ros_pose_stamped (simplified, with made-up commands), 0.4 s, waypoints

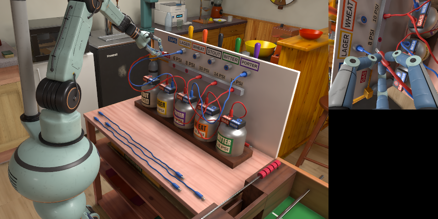R 610 201 406, 71 -34 -61, -56 25 -79, 10, tips 0 -12 145, 13 4 144, -13 5 144. Base. Camera -305 -945 844, 57 67 -47, 78 -63 3
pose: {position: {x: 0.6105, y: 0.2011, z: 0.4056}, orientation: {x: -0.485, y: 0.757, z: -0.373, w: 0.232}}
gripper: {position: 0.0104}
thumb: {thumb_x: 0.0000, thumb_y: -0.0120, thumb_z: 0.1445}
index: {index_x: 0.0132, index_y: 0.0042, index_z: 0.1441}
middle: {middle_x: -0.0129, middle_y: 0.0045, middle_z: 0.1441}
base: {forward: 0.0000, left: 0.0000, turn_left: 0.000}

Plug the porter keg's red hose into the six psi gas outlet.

pose: {position: {x: 0.6861, y: 0.2496, z: 0.3735}, orientation: {x: -0.573, y: 0.691, z: -0.341, w: 0.279}}
gripper: {position: 0.0000}
thumb: {thumb_x: 0.0000, thumb_y: -0.0074, thumb_z: 0.1423}
index: {index_x: -0.0057, index_y: 0.0002, index_z: 0.1332}
middle: {middle_x: 0.0056, middle_y: -0.0005, middle_z: 0.1336}
base: {forward: 0.0002, left: 0.0000, turn_left: 0.000}
